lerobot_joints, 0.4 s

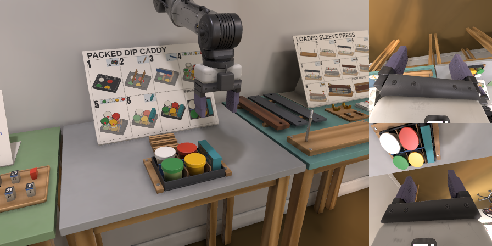R joints -36 10 -17 120 -2 -83 0, 147 -182 983, 0 0 -100, -34 94 0, 70. L joints 17 22 -36 97 28 -97 36, 440 179 1056, 0 0 -100, 0 -100 0, 94. Torso joints 687. Base. Camera 760 -262 1231, -91 1 -42, 1 100 -1
{"right_j1.pos": -35.9, "right_j2.pos": 10.2, "right_j3.pos": -17.1, "right_j4.pos": 119.9, "right_j5.pos": -2.3, "right_j6.pos": -82.9, "right_j7.pos": 0.3, "right_grip.pos": 75, "left_j1.pos": 17.1, "left_j2.pos": 22.4, "left_j3.pos": -36.1, "left_j4.pos": 96.9, "left_j5.pos": 28.1, "left_j6.pos": -97.5, "left_j7.pos": 36.3, "left_grip.pos": 100, "t1.pos": 686.5, "forward.pos": 0.0, "left.pos": 0.0, "turn_left.pos": 0.0}

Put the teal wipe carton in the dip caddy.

{"done": true}
